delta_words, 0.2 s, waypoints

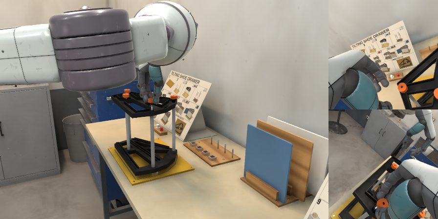R -44 248 938, 0 100 -1, -63 1 78, 17, tips 21 40 153, 34 76 154, 9 77 154. L -203 220 1195, 0 100 0, -71 0 -71, 32, tips 21 -32 153, 34 -84 155, 9 -84 154. Base. Camera 547, 0 30 96, 100 1 0

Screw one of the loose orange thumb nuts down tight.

R right 0 tipaway 0 close 15t501509498i499497499m500494498 L right 18 down 1 near 41 ccw 10 close 1t500499500i500500500m500500500 B500500500
